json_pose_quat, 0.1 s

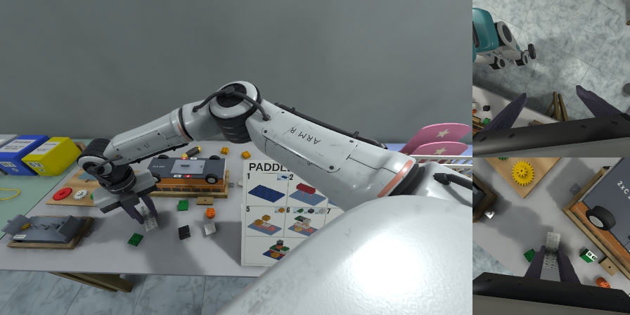R 505 54 41, 1 0 -100, 2 -100 0, 31. L 254 432 304, 0 0 -100, 0 100 0, 128. Base. Head -33 43. Camera 139 -45 530, 61 -40 -68, -55 -84 0
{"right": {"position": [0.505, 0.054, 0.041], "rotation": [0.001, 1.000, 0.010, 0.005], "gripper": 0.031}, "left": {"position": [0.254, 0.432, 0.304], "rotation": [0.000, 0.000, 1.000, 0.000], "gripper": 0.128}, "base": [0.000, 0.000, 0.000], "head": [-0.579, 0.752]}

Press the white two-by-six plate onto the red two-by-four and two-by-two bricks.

{"right": {"position": [0.504, 0.046, 0.090], "rotation": [-0.001, 0.999, 0.039, 0.003], "gripper": 0.021}, "left": {"position": [0.254, 0.432, 0.305]}, "head": [-0.577, 0.751]}
